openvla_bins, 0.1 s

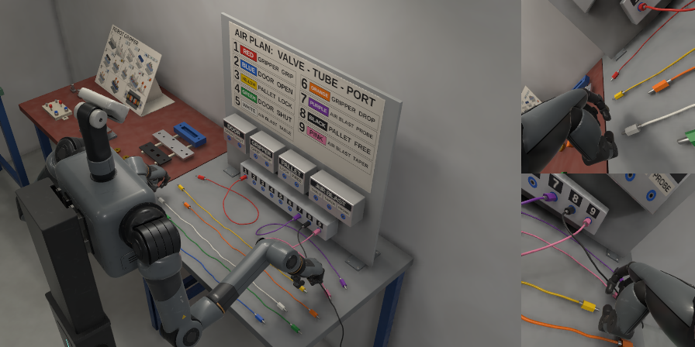R 148 348 1839, 0 77 64, 87 -31 38, 9, tips 17 29 108, 26 64 109, 6 44 75, -13 40 67. L -392 59 2190, -14 67 73, -53 57 -62, 9, tips 17 -29 108, 25 -64 109, 6 -44 75, -13 -40 67. Base. Camera 1485, 0 -77 -63

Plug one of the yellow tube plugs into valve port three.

127 129 130 128 129 129 34 128 127 128 128 129 128 128 128 128 128 128 128 128 128 128 128 128 128 23 128 128 128 128 128 128 128 128 128 128 128 128 128 128 128
